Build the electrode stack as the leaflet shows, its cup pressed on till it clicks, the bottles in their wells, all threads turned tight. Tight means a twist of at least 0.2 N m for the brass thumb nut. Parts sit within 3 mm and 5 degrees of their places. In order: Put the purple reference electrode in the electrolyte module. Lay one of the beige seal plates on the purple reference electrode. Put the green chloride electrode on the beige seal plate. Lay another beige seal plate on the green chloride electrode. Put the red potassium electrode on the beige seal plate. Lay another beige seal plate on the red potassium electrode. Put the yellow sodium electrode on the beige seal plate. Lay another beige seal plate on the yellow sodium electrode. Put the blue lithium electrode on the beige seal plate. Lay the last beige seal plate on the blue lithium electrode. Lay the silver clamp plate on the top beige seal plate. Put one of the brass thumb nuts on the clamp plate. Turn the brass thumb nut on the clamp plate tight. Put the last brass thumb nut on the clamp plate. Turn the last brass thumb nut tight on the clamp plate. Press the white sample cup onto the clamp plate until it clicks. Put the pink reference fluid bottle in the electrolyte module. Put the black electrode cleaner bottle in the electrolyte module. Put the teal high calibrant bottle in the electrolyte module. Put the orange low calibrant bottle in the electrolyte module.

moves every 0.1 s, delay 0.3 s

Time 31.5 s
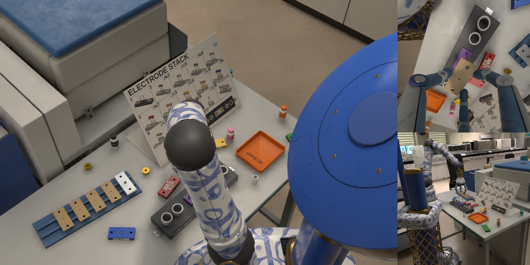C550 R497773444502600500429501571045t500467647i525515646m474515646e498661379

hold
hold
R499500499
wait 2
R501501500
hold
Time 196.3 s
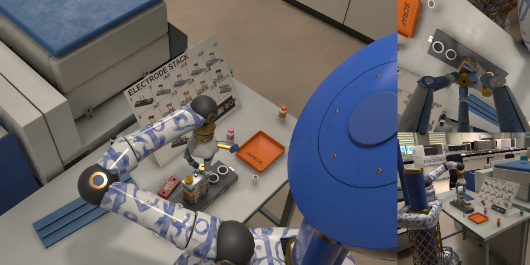C550 R505774448500600500432500427021t500482646i516510646m484509646e444719394

R500497500500459500500t500498500i502501500m498501500e504482494
R500498500500447500500
R500500500500441500500e508475492
R501500499500439500500t500499500
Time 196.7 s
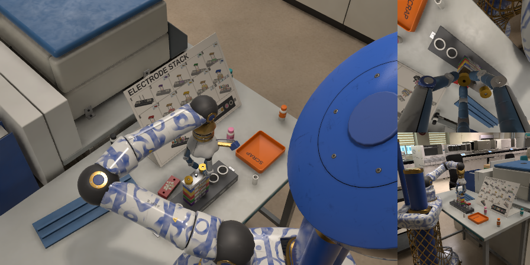C550 R504773448500600500445500416024t500481646i518511647m482509646e445716393

R500500499500438500500t500498500m500501500e510474490
R500499500500438500500
R500499500500439500500
R500499500500439500500m499501500e516472490
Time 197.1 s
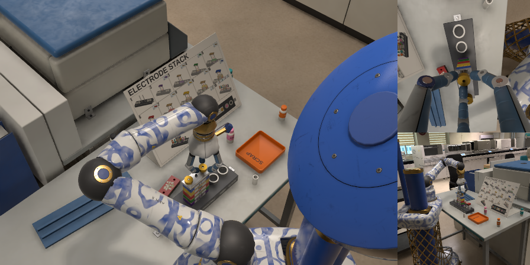C550 R505773448500600500523500403027t500479646i519511646m481510646e448706390

R500500500501439500500
R500500500501438500500e520472492
R500500499500438500500
R500500499500439500500
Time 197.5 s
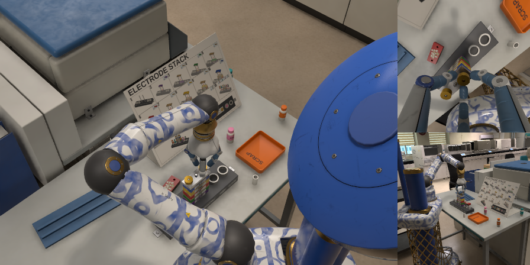C550 R505773447500600499590500457029t500477646i519511646m481511646e454694386

R500500500500439500500e529472494
R500499500500439500500
R499499500500439500500
R500500500500439500500e535476497
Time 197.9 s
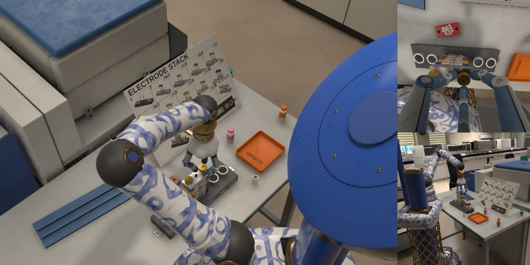C550 R504773447500600500590500543030t500477646i520511646m480512646e464681383

R500500500500438500500
R500500500500438500500
R500499500500439500500e536484500
R500499500500439500500
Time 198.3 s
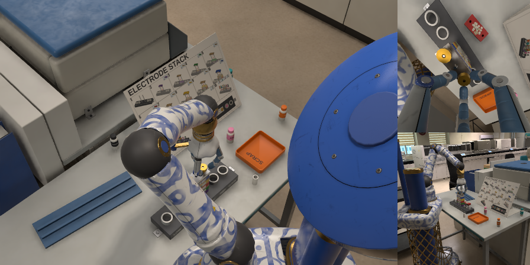C550 R505773447500600500523500597030t500477646i519511646m480512646e478670381

R499500500500439500500
R500500500500439500500e526492503
R500500500500439500500
R499500499500439500500
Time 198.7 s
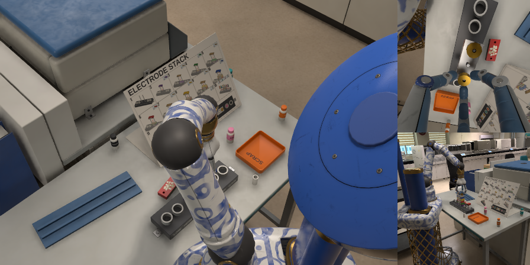C550 R505773447500600500439500579030t500477646i520511646m480512646e494663382

R500500499500444500500t500505500i496498500m504498500
R500502500500452500500
R500502500500468500500t500505500i496498500m504498500
R499501500500486500500t500499500i496497500m504498500
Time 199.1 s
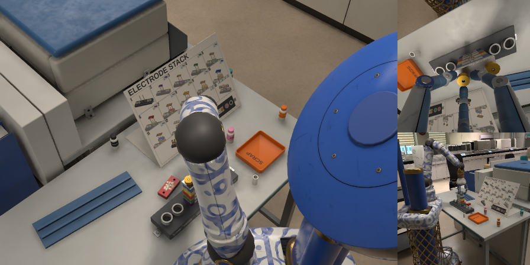C550 R504773447500600500400500502030t500477646i520511646m480512646e504660383

Rt500501500i499499500m501500500
R500501500t500505498i496497498m505498498
Rt500510496i492495495m509496495
Rt500511495i490494494m511494494
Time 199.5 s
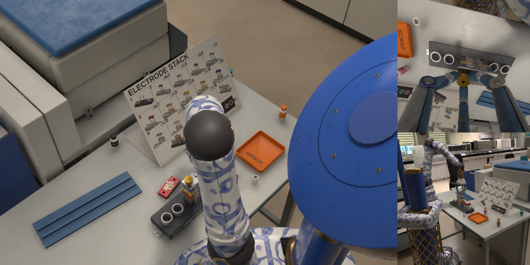C550 R505773447500600500411500455023t500480647i516510647m483510647e507660383

R499500500500510500500
R499500500500526500500t500509496
R499500500500542500500e488503499
R499500500500552500500m509493495
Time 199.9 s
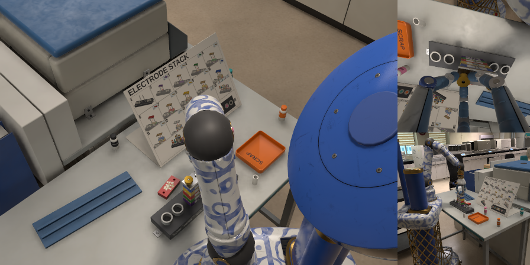C550 R505774447500600500410500455020t500481646i515509646m484509646e507660383

R499500500500556500500
R500500500500557500500e479505499
R500500500500558500500
R499500500500558500500
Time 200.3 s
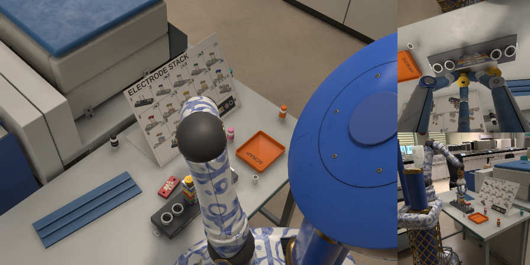C550 R504774447500600500400500507020t500481646i515508646m484510646e503661383

R500500500500558500500e468512499
R500500501500558500500
R500500501500558500500
R500499501500557500500e465520501
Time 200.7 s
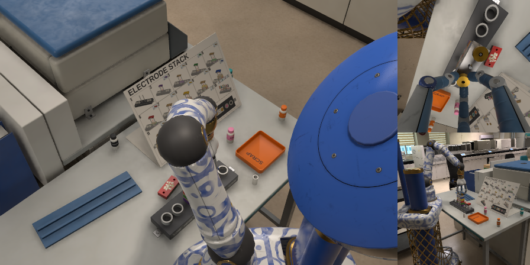C550 R504774447500600500439500579020t500481646i515508646m484509646e493663382

R500499501500557500500
R500500501500558500500
R501500500500558500500e467526504
R501499500500557500500
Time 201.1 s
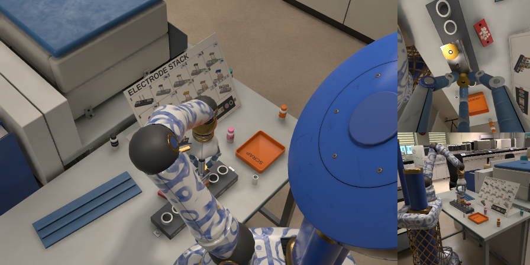C550 R504774448500600500518500598020t500481646i515508646m484509646e478670382

R500499500500557499500
R501500500500558500500
R501500500500558500500e476529507
R501499500500558500500
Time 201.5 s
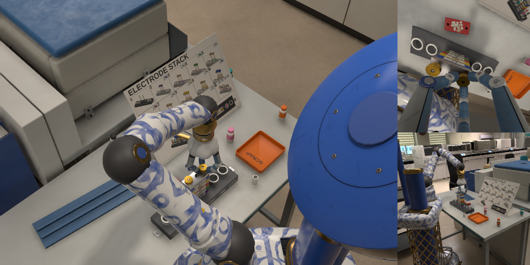C550 R504774448500600500585500553020t500482646i515509646m484510646e465681384

R501499500500558499500
R501499500500558500500e483528507
R500499500500557500500
R500499500500557500500i490495496m509492495
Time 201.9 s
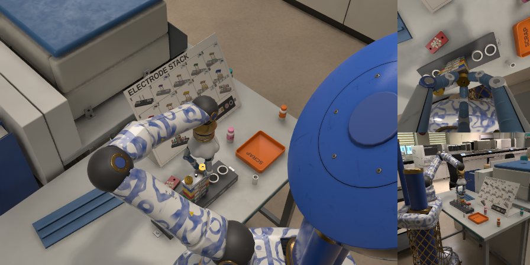C550 R505774448500600500596500472020t500482646i515508646m484510646e455693386

R501499500500558500500e488526508
R501499500500558500500
R500499500500558500500
R500499500500558500500e493524508
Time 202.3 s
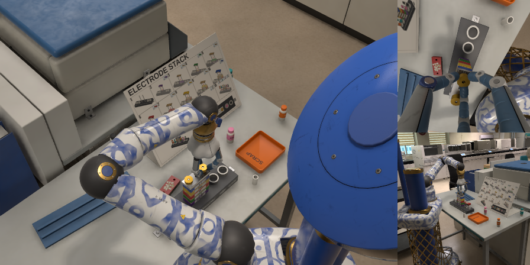C550 R505774448500600500544500410020t500482646i515509646m484510646e449704389

R500499500500551500500
R500499500500539500500e496519507
R500499500500531501500e495531512
R499500500500520500500e496536513
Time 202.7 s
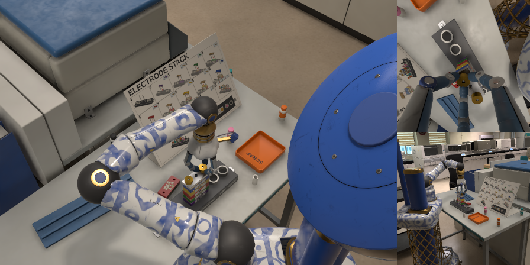C550 R505774447500600500463500407020t500482646i515509646m483509646e445714392

hold
hold
hold
R500499500t500505498i494496497m506495497
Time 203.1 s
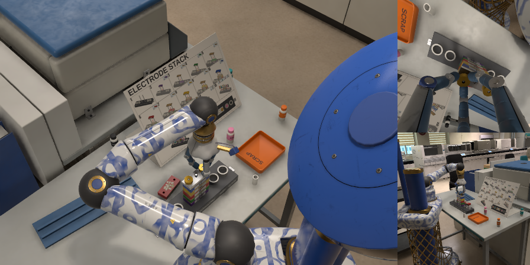C550 R505774447500600500425501434020t500482646i515509647m484509646e443727396

R500499500500496500500t500501500i499499500m501499500
R500497500500480500500t500499500i501500500m499500500e502492499
R500496500500461500500t500499500i501501500m499501500
R500497500500448500500t500498499i502501499m499501499e504478494
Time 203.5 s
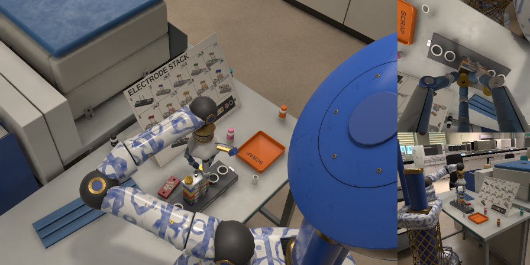C550 R504774447500600500424500435020t500481646i515509647m484509646e443728397

R500498500500442500500t500498499m498502499
R500499500500439500500i502500500m499501500e505476492
R500500500500438500500t500499500i503501500
R500500500500439500500i502501500e506476491
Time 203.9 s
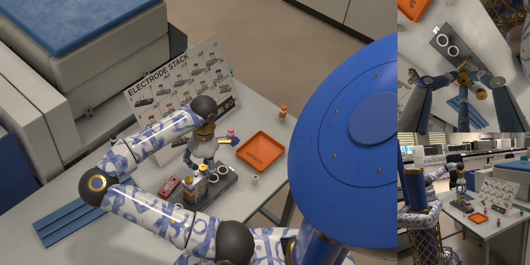C550 R504773447500600500463500407025t500479647i517510647m482510646e444722395

R500500500500439500500
R500499500500439500500m499500500e509474490
R500499500501438500500
R500500500501438500500e512473490
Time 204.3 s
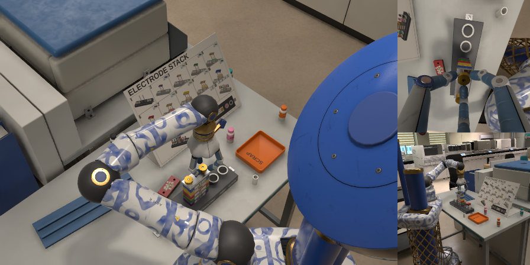C550 R504773447499600500549500413028t500478646i520511646m481511646e446711391

R500500499500439500500
R500500500500439499500e517472492
R500499500500438500500
R500499500500439500500e521472492
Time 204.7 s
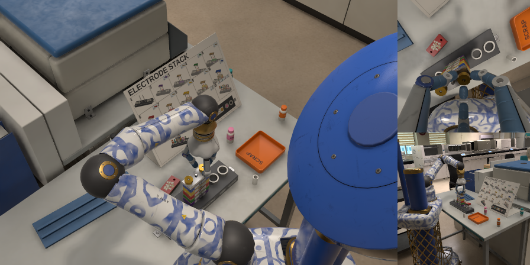C550 R504773447499600500599501483029t500478646i520512646m480511646e451699388

R500499500500439500500
R499500500500439500500e526473494
R500500500500439500500
R501500500500439500500e531473496
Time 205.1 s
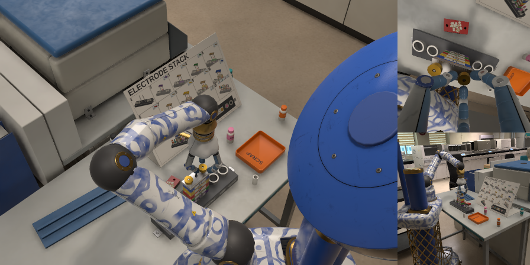C550 R505773447500600500575500566029t500478646i520512646m480511646e459687384

R500499500500438500500
R500499500500438500500e536477497
R500500500500439500500
R500500500500439500500
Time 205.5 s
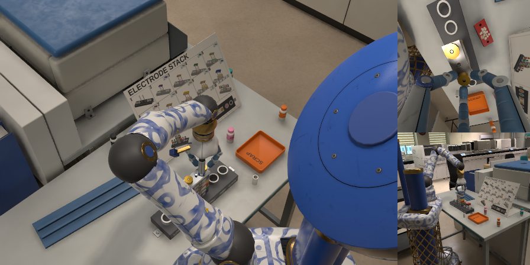C550 R505773447500600500497500600029t500478646i520512646m480511646e471675382

R499500500500439500500e535484501
R499499500500439500500
R499500500500440500500t500502500i498499500m502499500
R500502501500443500500t500504500i496498500m504498500e522495504
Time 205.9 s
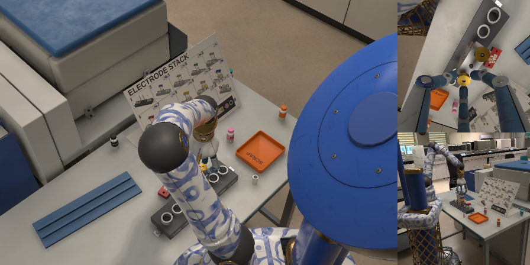C550 R505773447500600500420500560029t500478646i520512646m480511646e488666381

R500503500500451500500
R500502500500470500500t500504500i496497500m504498500
R500501500500489500500t500500501i500499500m500501500
Rt500503499i496497498m504498498
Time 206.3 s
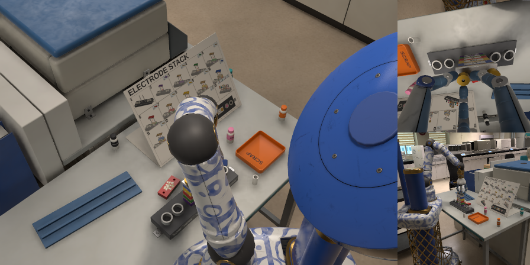C550 R504773448500600500403500478026t500479646i518511647m482510646e500661383

Rt500507497i492495496m509495496
R500500500500503500500t500508496i491495495m509495496
R500500500500517500500t500506497i493496496m506496497
R500500500500533500500e488503499
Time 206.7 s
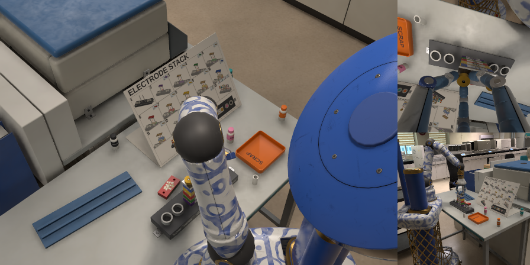C550 R504774448500600500412500452023t500480647i517510647m483510646e502661383

R500500500500546500500m506495497
R500500499500554500500t500507497i492495496m507495496e475507498
R500500499500557500500t500508497i490495496m508494496
R500499500500558500500t500508496m509493495
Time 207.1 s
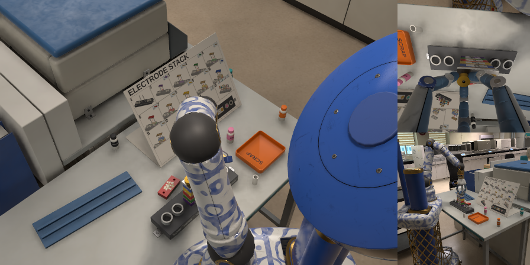C550 R504774448500600500403500475022t500481646i516510646m484510646e500662383

R500499500500558500500e465516499
R500500500500558500500i491494495
R500500500500557500500t500508497
R501499499500557500500e465523502
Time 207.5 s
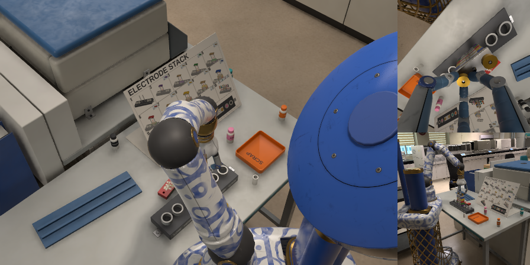C550 R504774448500600500415500552021t500481646i516510646m484509646e489665382

R500499499500558500500
R500500499500558500500
R500499500500558500500e471527505
R500499500500557500500
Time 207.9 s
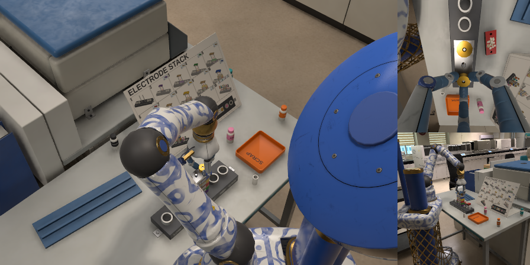C550 R505774448500600500481500598021t500481646i516510646m484509646e474674382

R500500500500557500500e475529506
R500499500500558500500
R500499500500558500500
R500500500500558500500e482528508
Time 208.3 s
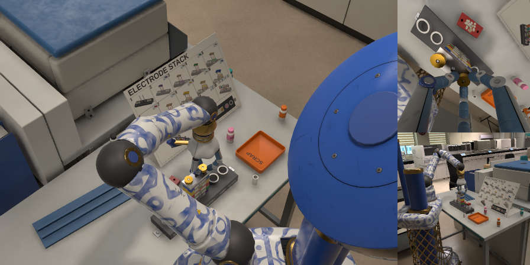C550 R504774448500600500560500580021t500481646i516509646m484509646e461685384

R500499500500558500500
R500499500500558500500e485528508
R500499500500558500500
R500499500500558500500e489527509
